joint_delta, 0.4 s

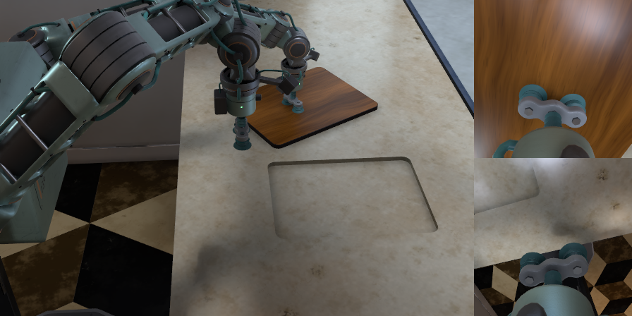R joints 137 3 63 89 67 -47 -6, 501 -16 1046, 0 0 -100, 0 -100 0, 40. L joints 103 21 -18 47 -22 -53 23, 657 512 773, 0 0 -100, 50 -87 0, 0. Torso joints 585. Camera 474 -984 1727, 1 80 -60, 100 -4 -3

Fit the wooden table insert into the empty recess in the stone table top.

R501504502505500502502500 L534487488531498498499500
